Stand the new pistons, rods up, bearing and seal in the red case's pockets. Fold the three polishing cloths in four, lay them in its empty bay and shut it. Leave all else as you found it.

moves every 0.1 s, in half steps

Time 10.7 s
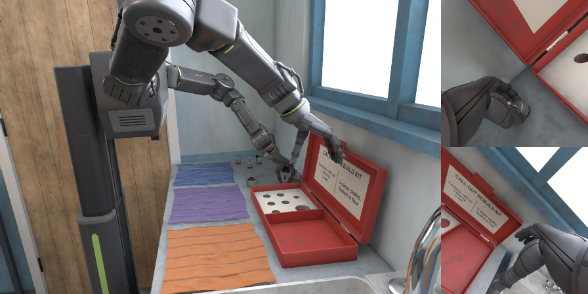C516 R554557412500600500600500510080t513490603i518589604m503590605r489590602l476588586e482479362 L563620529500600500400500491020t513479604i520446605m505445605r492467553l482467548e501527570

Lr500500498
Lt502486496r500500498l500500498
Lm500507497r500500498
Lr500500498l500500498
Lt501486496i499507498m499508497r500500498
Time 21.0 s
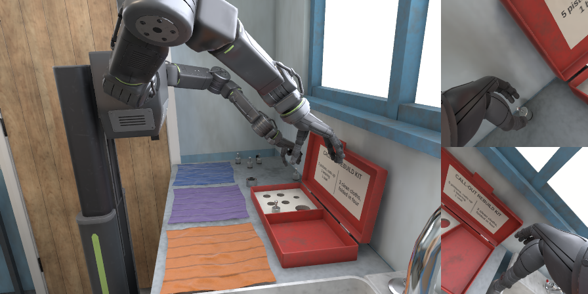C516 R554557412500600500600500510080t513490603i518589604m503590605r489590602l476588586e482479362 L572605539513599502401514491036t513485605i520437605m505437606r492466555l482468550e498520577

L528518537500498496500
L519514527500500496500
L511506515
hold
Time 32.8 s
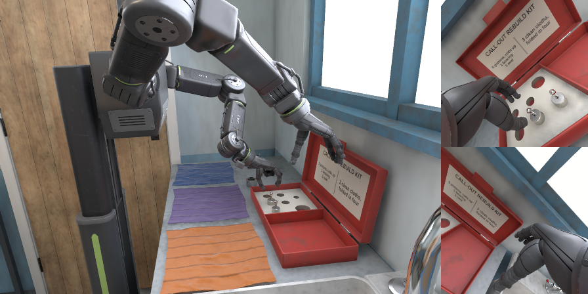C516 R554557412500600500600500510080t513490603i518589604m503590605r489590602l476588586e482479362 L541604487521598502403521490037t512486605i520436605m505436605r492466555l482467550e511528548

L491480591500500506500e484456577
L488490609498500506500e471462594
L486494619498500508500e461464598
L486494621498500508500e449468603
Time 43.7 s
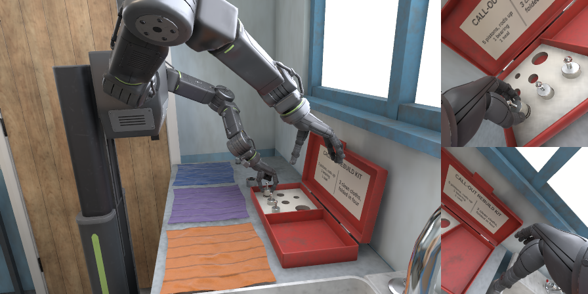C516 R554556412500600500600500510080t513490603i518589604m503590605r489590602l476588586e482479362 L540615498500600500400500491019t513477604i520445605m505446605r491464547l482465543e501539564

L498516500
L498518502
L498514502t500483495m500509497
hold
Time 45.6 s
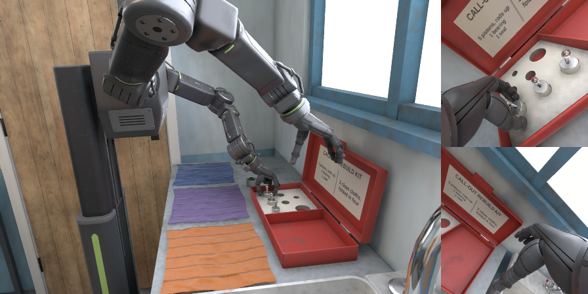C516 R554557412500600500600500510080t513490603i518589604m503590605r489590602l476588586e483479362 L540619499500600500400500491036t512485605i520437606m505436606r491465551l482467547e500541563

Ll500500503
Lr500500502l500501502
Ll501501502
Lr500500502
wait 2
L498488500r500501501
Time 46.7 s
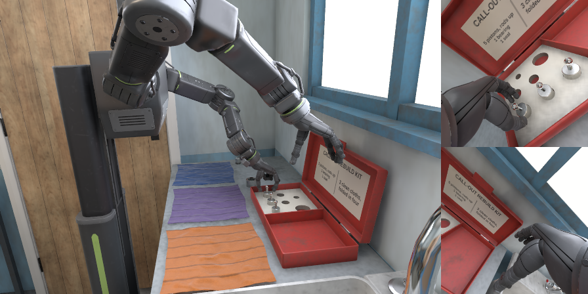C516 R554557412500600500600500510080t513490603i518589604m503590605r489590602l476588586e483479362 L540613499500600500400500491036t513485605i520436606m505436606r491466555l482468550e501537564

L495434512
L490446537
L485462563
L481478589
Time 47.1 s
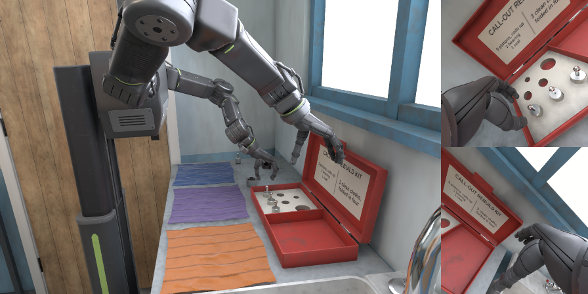C516 R554557412500600500600500510080t513490603i518589604m503590605r489590602l476588586e482479362 L539603503500600500400500491036t513485605i520436606m505436606r491466555l482468550e499531571

L477488605e442470581
L474494616e432466584
L474494620
L472496620
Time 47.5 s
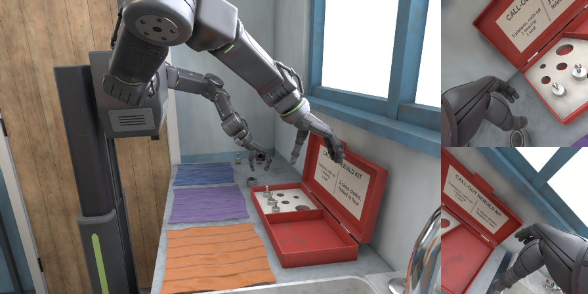C516 R554556412500600500600500510080t513490603i518589604m503590605r489590602l476588586e482479362 L535602522500600500400500491036t513485605i520436606m505436606r491466555l482468550e488526585

L474496620
L474494620
L474494620e407468555
L474494620e408466547
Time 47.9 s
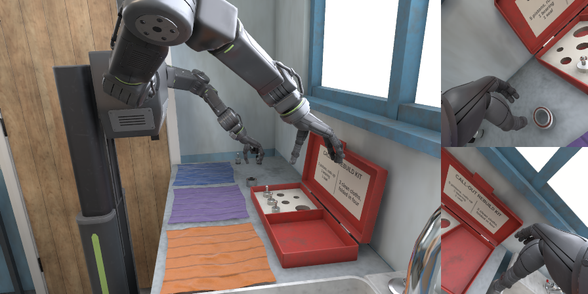C516 R554556412500600500600500510080t513490603i518589604m503590605r489590602l476588586e483479362 L532601540500600500400500491036t513485605i520436606m505436606r491466555l482468550e472521597

L472496620e408470539
L474496620e408472533
L474494620500498498500
L474494620
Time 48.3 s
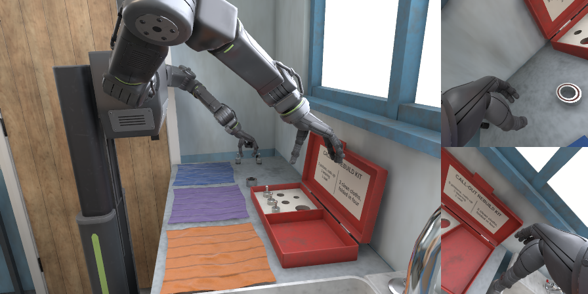C516 R554556412500600500600500510080t513490603i518589604m503590605r489590602l476588586e483479362 L528600563500600500400500491036t513485605i520436606m505436606r491466555l482468550e456516604

L472494620
L474494618
L474494618
L476494615
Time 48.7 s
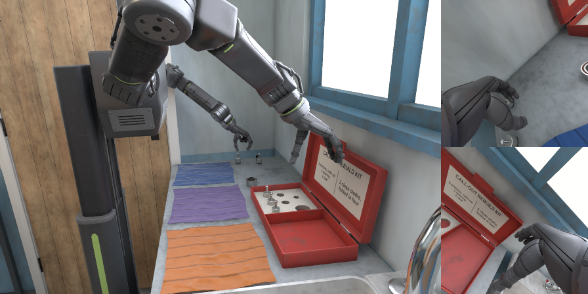C516 R554556412500600500600500510080t513490603i518589604m503590605r489590602l476588586e483478362 L524600581500600499400500490036t513485605i520436606m505436606r491466555l482468550e443514606

L476496609
L479502597
L482512579502500500500
L487526553
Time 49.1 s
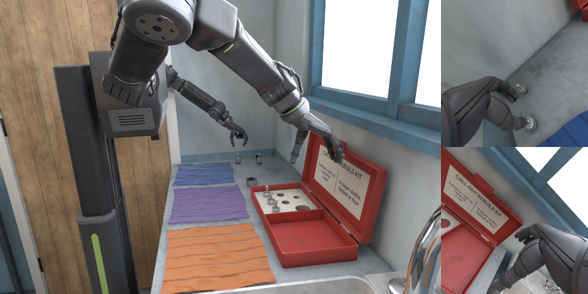C516 R554556413500600500600500510080t513490603i518589604m503590605r489590602l476588586e483478362 L520600601500600499400500490036t513485605i520436606m505436606r491466555l482468550e437513606

L492540532
L497550514
L498554506
L498552500
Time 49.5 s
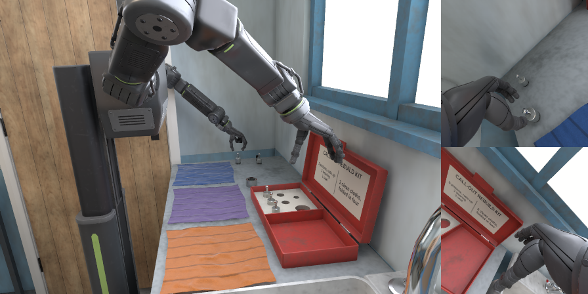C516 R554556413500600500600500510080t513490603i518589604m503590605r489590602l476588586e483478362 L520608605500600500400500490036t513485605i520436606m505436606r491466555l482468550e441514606

L496546498
L496542496
L498538498
L498534498
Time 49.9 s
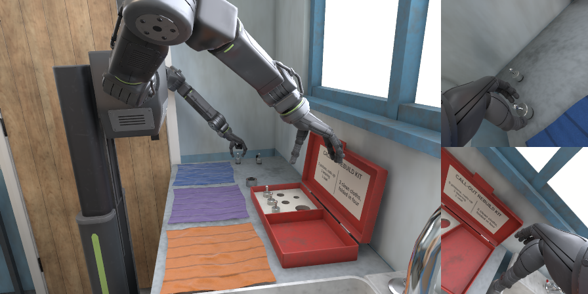C516 R554556413500600500600500510080t513490603i518589604m503590605r489590602l476588586e483478362 L519616605500600500400500490036t513485605i520436606m505436606r491466555l482468550e445518605

L500530498
L498520500
hold
hold
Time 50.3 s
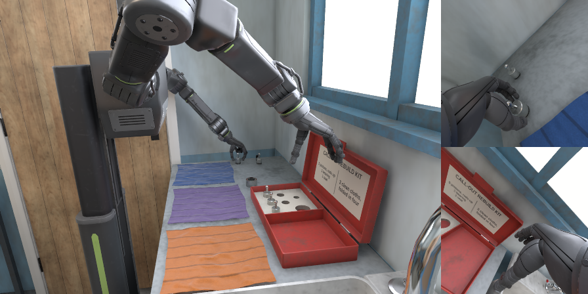C516 R554556413500600500600500510080t513490603i518589604m503590605r489590602l476588586e483478362 L520620605500600500400500490036t513485605i520436606m505436606r491466555l482468550e447520604

hold
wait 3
L498498496
hold
hold
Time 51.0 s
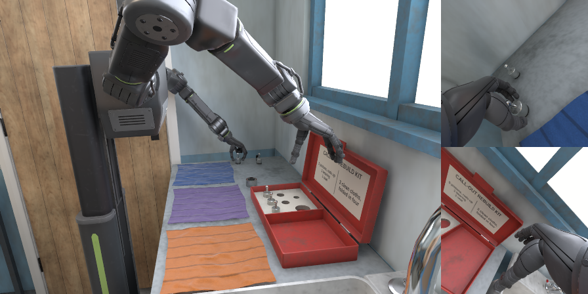C516 R554556413500600500600500510080t513490603i518589604m503590605r489590602l476588586e483478362 L519620605500600500400500490036t513485605i520436606m505436606r491466555l482468550e447520604

hold
Lt500497500i500504500m501504500
Lt500494500i500506500m501506500
Li500506500m500506500
Lt500495500i500506500m500506500
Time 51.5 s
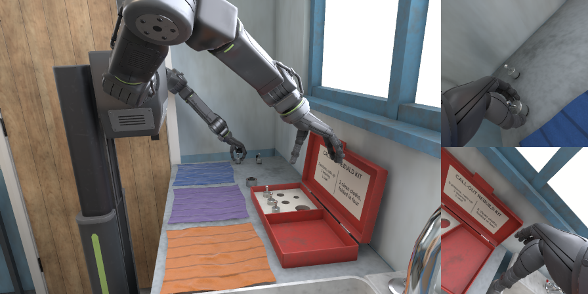C516 R554556413500600500600500510080t513490603i518589604m503590605r489590602l476588586e483478362 L519620605500600500400500490026t513481605i520442606m505441606r491466555l482468550e447520604

Lt500495500i500506500m500506500
Lt500498500i500507500
Lt500498499i500502499m500503498
Lt501490497i499504498m500505497r500500499
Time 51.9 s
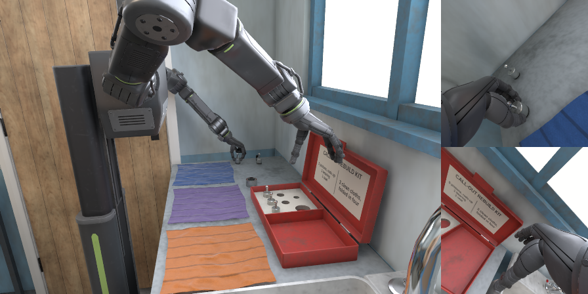C516 R554556412500600500600500510080t513490603i518589604m503590605r489590602l476588586e483478362 L519620605500600500400500490022t512481605i520447606m505445606r491466555l482468550e447520604

Lt502482495i499506498m500507497r500500497l500500498
Lt502479494i499508498m499509497l501500498
Lt501481494i499509497l501500498
Lm499510496r500500498l501500498
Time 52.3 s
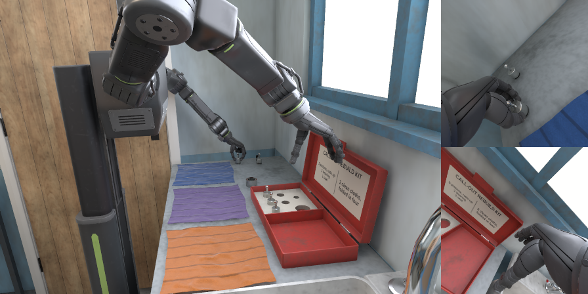C516 R554556413500600500600500510080t513490603i518589604m503590605r489590602l476588586e483478362 L520620605500600500400500490019t513478604i521447606m505445606r491467553l483468548e447520604

Lr500500498
Lt502482495i498509497r500500498l500500498
hold
Lr500500498l500500498
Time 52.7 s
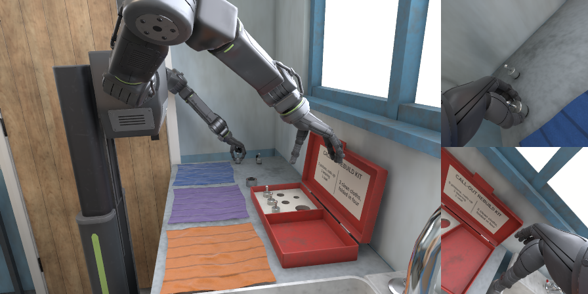C516 R554556413500600500600500510080t513490603i518589604m503590605r489590602l476588586e483478362 L519620605500600500400500490019t512478604i520447605m505445606r492467551l482467546e447520604

hold
hold
L500488500r500499498l500499499
L500476500
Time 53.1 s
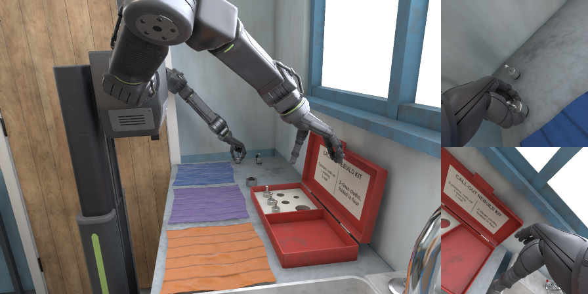C516 R554556413500600500600500510080t513490603i518589604m503590605r489590602l476588586e483478362 L520619605500600500400500490019t512478604i520447605m505445606r492466548l482467544e447520605

L498458500
L498444498
L498434498
L498430494
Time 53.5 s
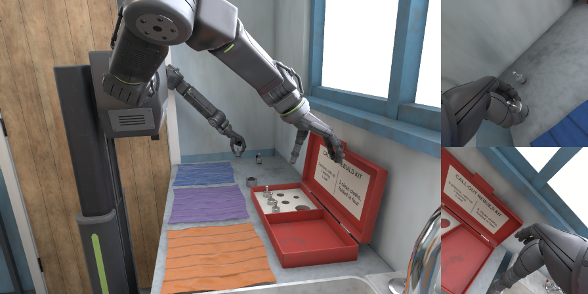C516 R554556413500600500600500510080t513490603i518589604m503590605r489590602l476588586e483478362 L520610605500600500400501490019t512478604i520447605m505445605r492466548l482466544e443516605

L501434482
L506442466
L515460441
L524476419
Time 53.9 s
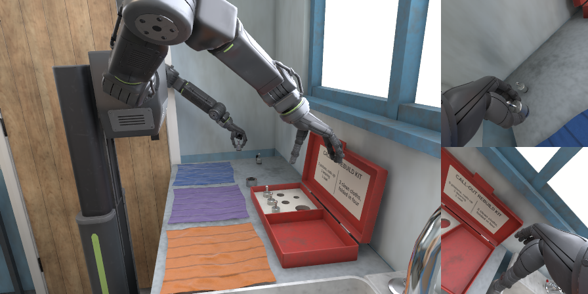C516 R554556413500600500600500510080t513490603i518589604m503590605r489590602l476588586e483478362 L521601598500600500400500490019t512478604i520447605m505445605r492466548l482466544e438513606

L529490398
L532496388
L534498384
L534498384
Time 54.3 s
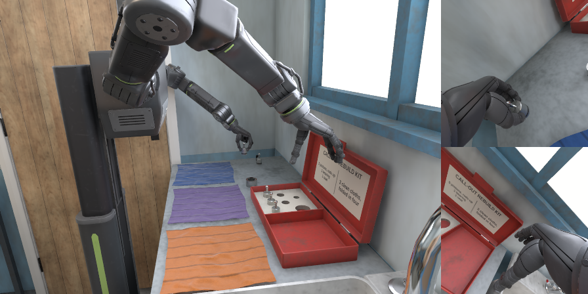C516 R554556412500600500600500510080t513490603i518589604m503590605r489590602l476588586e483478362 L527601580500600500400500490019t512478604i520447605m505445605r492466548l482466544e446515605

L534498382498500500500
L532498382e587516481
L532498382
L534496384
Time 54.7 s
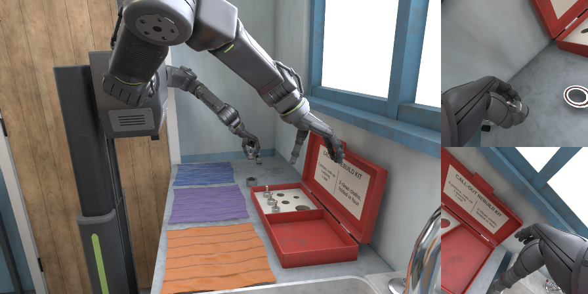C516 R554556412500600500600500510080t513490603i518589604m503590605r489590602l476588586e483479362 L533601560500600500401500490019t512478604i520447605m505445605r492466548l482466544e459518603

L534496384
L532496384
L532498384
L532498382e593524443
